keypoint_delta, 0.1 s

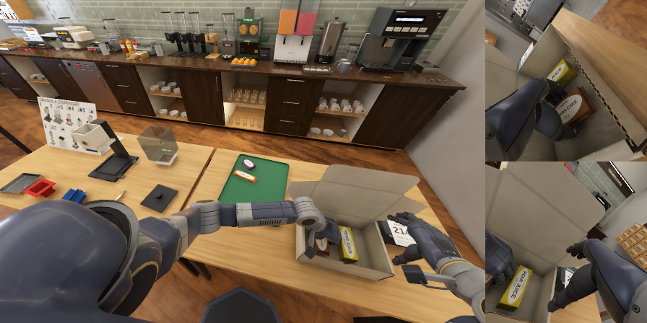R 428 476 165, 10 94 33, 29 -34 89, 96, tips 15 -12 123, 21 106 124, 4 106 125, -13 107 122, -28 104 102. L 299 655 228, 4 98 17, -97 0 23, 57, tips 15 -11 125, 21 -84 126, 4 -83 125, -13 -83 122, -28 -80 109. Base. Camera 679, 0 71 70, 100 0 0

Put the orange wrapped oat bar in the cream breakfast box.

R500500500 L500499501493499501506499498t500504500i500498500m500497500r500497500l500491500 B500500500
